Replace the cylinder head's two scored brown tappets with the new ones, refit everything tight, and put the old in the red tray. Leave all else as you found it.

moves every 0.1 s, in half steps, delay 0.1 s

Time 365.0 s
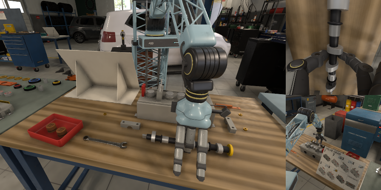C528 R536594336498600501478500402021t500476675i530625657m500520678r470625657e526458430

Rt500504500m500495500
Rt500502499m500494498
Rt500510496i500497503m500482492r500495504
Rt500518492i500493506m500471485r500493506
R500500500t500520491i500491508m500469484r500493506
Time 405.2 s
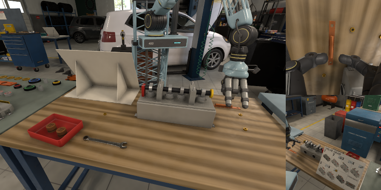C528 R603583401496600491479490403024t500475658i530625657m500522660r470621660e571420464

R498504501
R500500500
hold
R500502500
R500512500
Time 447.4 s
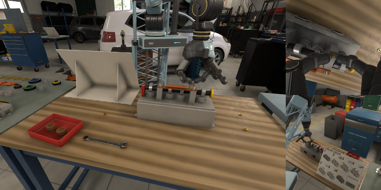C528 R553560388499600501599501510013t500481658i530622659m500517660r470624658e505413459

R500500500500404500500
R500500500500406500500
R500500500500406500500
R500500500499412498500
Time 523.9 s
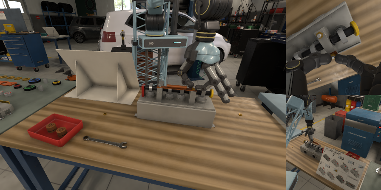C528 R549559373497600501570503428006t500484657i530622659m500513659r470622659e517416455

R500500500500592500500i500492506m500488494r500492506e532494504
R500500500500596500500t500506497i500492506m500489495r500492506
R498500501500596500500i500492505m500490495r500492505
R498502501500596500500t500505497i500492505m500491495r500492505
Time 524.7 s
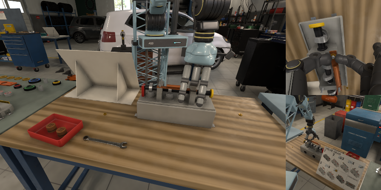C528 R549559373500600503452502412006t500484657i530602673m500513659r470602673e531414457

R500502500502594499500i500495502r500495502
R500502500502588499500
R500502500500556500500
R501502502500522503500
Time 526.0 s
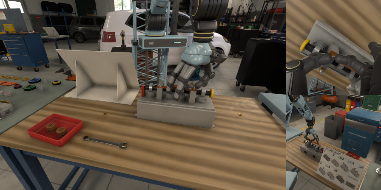C528 R549559373501600502406502465008t500483658i530595676m500514659r470595676e539413459

R500500500500408500500t500498500i500508496r500509496
R501500502500404500500i500519490r500517491
R500498500500406500500i500520488r500517490
R500500500500406500500i500516489r500516489
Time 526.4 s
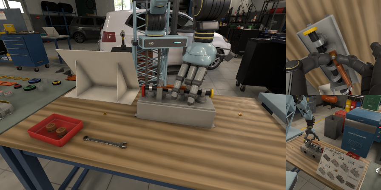C528 R549559373500600503442502418012t500481658i530604672m500516660r470603672e532414457

R500500500500406500500i500512491r500514490
R500500500500406500500i500508493r500510492
R500500500500406500500i500505496r500506495
R500500500500406500500
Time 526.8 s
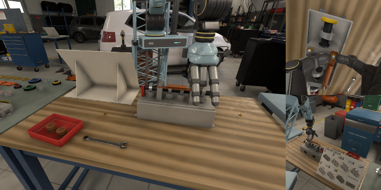C528 R549559373498600502506502400012t500481657i530622660m500516660r470623659e525414456

R500500500500406500500i500502499
R500500500499412498500r500504496e456508495
R501500502500444500500
R498500501500478500500i500501499
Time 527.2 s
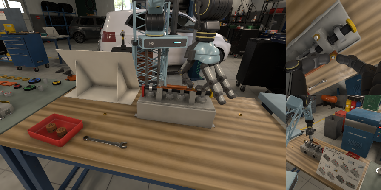C528 R549559373497600501567502426012t500481657i530624658m500516660r470622659e517416455

Rr500504496
Rr500503497
Rt500502500m500499500
R500500500500502500500t500501500m500500501
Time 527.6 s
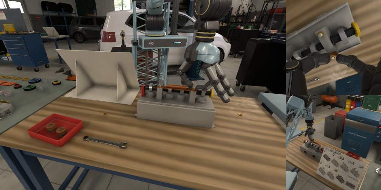C528 R549559373497600501574502433012t500481657i530623658m500516660r470621660e515416455

Rt500503499i500500499m500495498r500502498
R500500500500502500500t500507496i500497503m500488493r500499500
R500500500500502500500t500501500i500502498m500499500r500504496
R500500500500506500500t500499501m500500501
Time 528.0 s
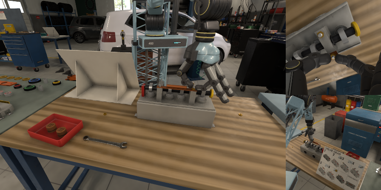C528 R549560373497600501573502432008t500483657i530621660m500514659r470620661e516416455

R500500500500516500500t500503499i500502498m500494498r500505496
R500500500500546500500t500507497i500494505m500488494r500500499
R498500501500576500500t500508496i500492506m500488493r500496503
R500500500500592500500i500492506m500487493r500492506
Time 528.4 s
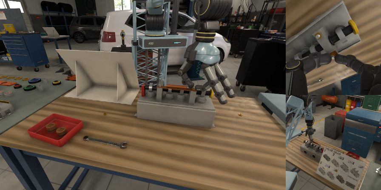C528 R549560373497600501562502422006t500484657i530622659m500513659r470620662e518416455

R500500500502594499500i500492506m500488494r500492506
R500500500502594499500t500506497i500492505m500489495r500492505e532496504
R500502500500594500500i500492505m500490495r500492505
R500502500500594500500t500505497i500492505m500491495r500492505
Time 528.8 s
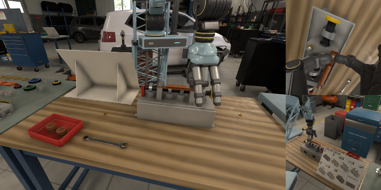C528 R549559373499600503500503400006t500484658i530611667m500513659r470610668e525415456

R501502502500594500500i500492505m500492496r500492505
R500502500500596500500t500504498i500492505r500493504
R500502500501596502500i500493504m500493497
R501502502501594502500e534498505
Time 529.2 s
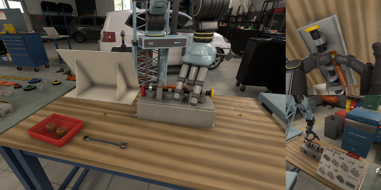C528 R549559373501600503444503417006t500484658i530603673m500513659r470602673e533413457

R501502502500588500500r500498501
R500502500500556500500
R500502500500522500500
Rm500494497r500499500
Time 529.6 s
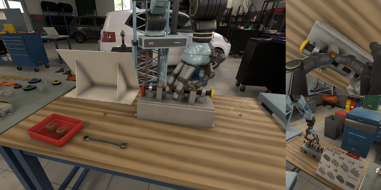C528 R549559373502600502405502470006t500484658i530597676m500513659r470598675e539413459

hold
Rt500503498m500495498
Rt500501499m500498499
R501500502500496500500t500499500m500501500r500501500
R501500502500490500500
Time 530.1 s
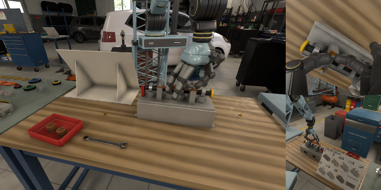C528 R549559373502600502404502471006t500484658i530597676m500513659r470597675e539413459

R502500499500482500500t500498500m500501500
R502500499500454500500t500498500m500502500
R500500500500424500500t500498500m500502500
R498500501500408500500m500502500
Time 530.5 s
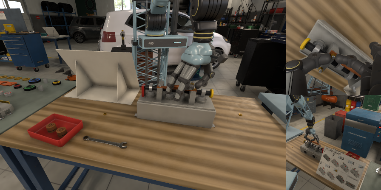C528 R549559373502600502410502456009t500482658i530597676m500515659r470598675e537413458

R500498500500404500500t500499500i500502499r500501499
R500498500498404501500i500514492r500514492
R500500500498406501500i500520487r500516490
R500500500500406500500i500519487r500516490
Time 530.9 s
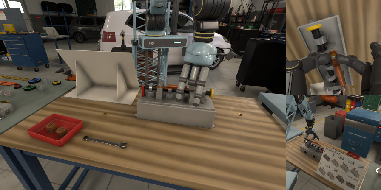C528 R549559373500600503457502410012t500481657i530601674m500517660r470602673e530414457

R500500500500406500500i500514490r500512491
R500500500500406500500i500509493r500510491
R501500502500406500500r500507494
R500500500500406500500i500502498r500505496e455510494
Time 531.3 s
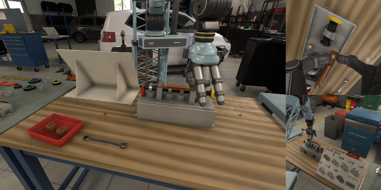C528 R549559373498600502523502403012t500481657i530622659m500517660r470620661e523414456

R500502500500412500500
R498500501500444500500i500501499
hold
hold
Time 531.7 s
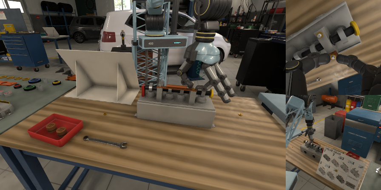C528 R549560373497600501573503432012t500481657i530624658m500517660r470625657e516416455

hold
Rt500501500m500499500
R500500500t500504500m500496500
R500500500500502500500t500503499i500498502m500495498r500499501
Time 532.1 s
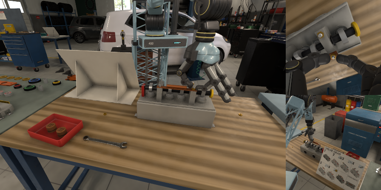C528 R549559373497600501573503432011t500482657i530625657m500516660r470625657e515416455

Rt500501500i500499500m500500501r500500499
R500500500500506500500m500500501
R500500500500516500500t500503498i500498501m500494497r500499501
R500500500500544500500t500507496i500497502m500487493r500497503
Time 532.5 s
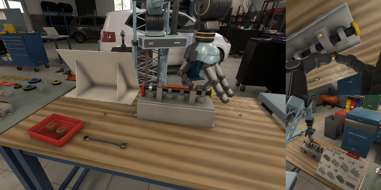C528 R549560373497600501572503431007t500484657i530621660m500514660r470622660e516416455

R500500500500574500500t500507496i500495504r500494505
R500500500500592500500i500495504r500491507
R500500500500596500500t500507497i500496503m500488494r500492506
R500500500500596500500t500506497i500497502m500489495r500494504
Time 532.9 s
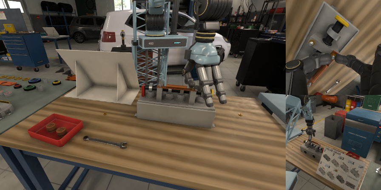C528 R549560373498600502526503403006t500484657i530611668m500513659r470614666e522415455

R500500500500594500500m500490495r500496503e531496505
R498502501500594500500t500505497i500498501m500491495r500495503
R498502501500594500500i500498501m500492496
R498502501500594500500t500504498i500497502r500498501
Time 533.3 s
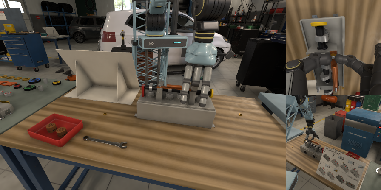C528 R549559373500600503459502409006t500484657i530608670m500513660r470607671e529414457

R500502500502594499500i500496502m500493497r500497502
R500502500502594499500r500496502
R500502500500588500500
R500502500500556500500i500496502m500494497
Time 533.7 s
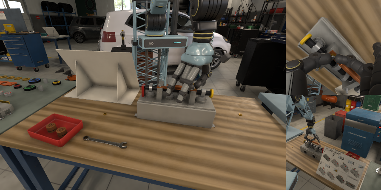C528 R549559373502600503415503447006t500484657i530604672m500513660r470604672e536414458

R500502500500522500500i500495502r500497501
Ri500495502r500496502
Ri500496502r500496502
Rt500503499i500497501m500495498
R500500500t500501499i500501500m500498499r500501500
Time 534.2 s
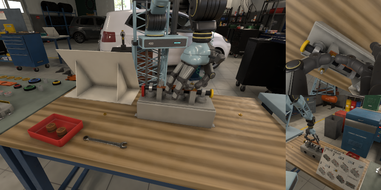C528 R549559373502600502404503471006t500484658i530597675m500513660r470598675e539413459

R500500500500496500500t500499500i500502499m500501500r500502499
R500500500500492500500
R500500500500482500500t500498500m500501500
R500500500498452501500t500498500m500502500
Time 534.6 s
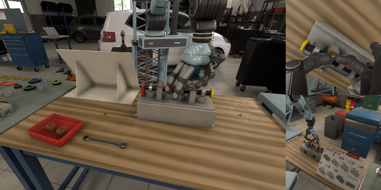C528 R549559373502600502405503469007t500484657i530599675m500514659r470599675e539413459

R501498502498424501500t500498500i500510494m500503500r500510494
R500498500498408501500i500516491r500515490
R500498500500404500500t500499500i500515490r500516490
R500500500500406500500i500513490r500514490e457506490
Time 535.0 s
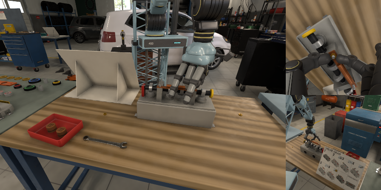C528 R549559373501600502429502429011t500482658i530608670m500516660r470608670e535413458

R500500500500406500500i500510492r500509493
R500500500500406500500i500508494r500505495
R500500500500406500500i500505496r500505496
R500500500498406501500
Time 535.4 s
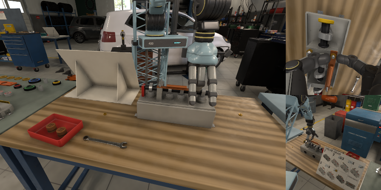C528 R549559373499600502498502400012t500481657i530623658m500517660r470619662e526414456

R500500500498406501500
R501500502500406500500r500504496
R501502502500412500500e457510492
R500500500500444500500r500504497
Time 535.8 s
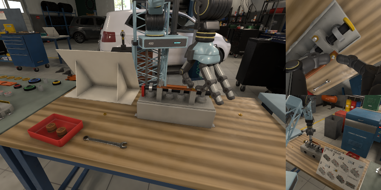C528 R550559373498600501561502421012t500481657i530624657m500517660r470622660e519415455

Rr500505496
R500500500500498500500r500503497
hold
Rt500501500m500499500
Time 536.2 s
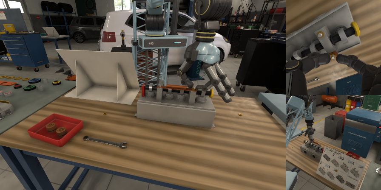C528 R549560373497600501574502433012t500481657i530624657m500517660r470624658e515416455

Rt500505500m500496500
R500500500500502500500
Rm500496500
R501500502500502500500t500499500m500496500
